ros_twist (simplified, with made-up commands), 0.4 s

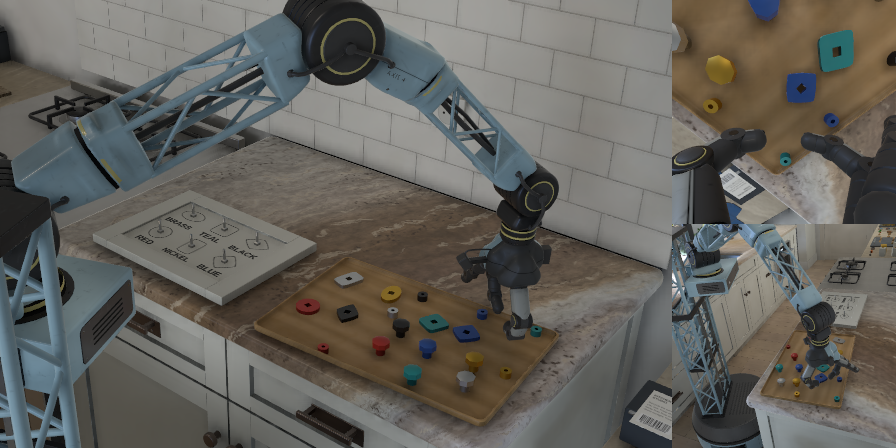R 593 -612 963, 5 3 -100, 88 46 6, 41, tips 0 -34 157, 30 125 157, 0 31 160, -30 125 157. Camera -863 -718 1913, 85 25 -47, 29 -96 2

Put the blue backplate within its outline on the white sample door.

twist: {linear: {x: -0.004, y: 0.026, z: 0.002}, angular: {x: 0.01, y: -0.03, z: 0.08}}
gripper: {position: 0.041}
thumb: {thumb_x: 0.000, thumb_y: 0.000, thumb_z: 0.000}
index: {index_x: 0.000, index_y: 0.000, index_z: 0.000}
middle: {middle_x: 0.000, middle_y: 0.000, middle_z: 0.000}
ring: {ring_x: 0.000, ring_y: 0.000, ring_z: 0.000}
